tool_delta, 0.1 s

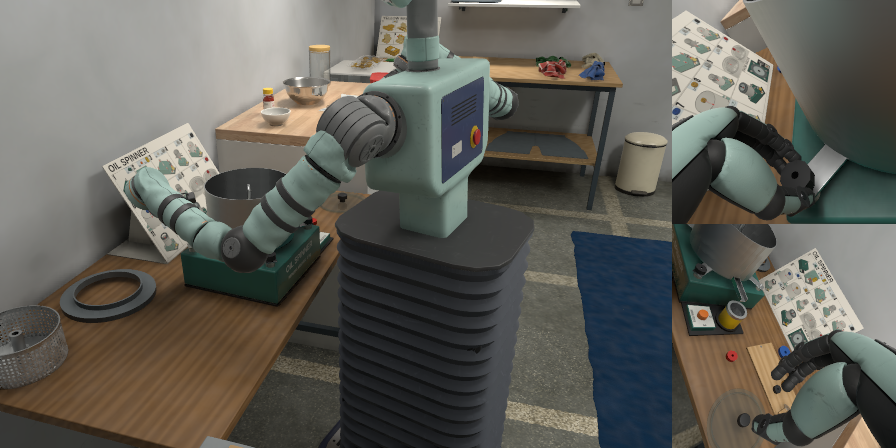R 141 425 1647, 0 100 0, -98 0 -19, 33, tips 12 16 105, 21 62 105, 5 62 105. L -356 624 1235, 29 96 3, 13 -1 -99, 21, tips 13 -18 105, 20 -52 106, 5 -51 105. Base. Camera 1501, 0 43 90, 100 1 0

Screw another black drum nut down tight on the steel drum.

Rt500500500m500500500 L499500503500500500485t500488498i499507498m501505499 B500500500
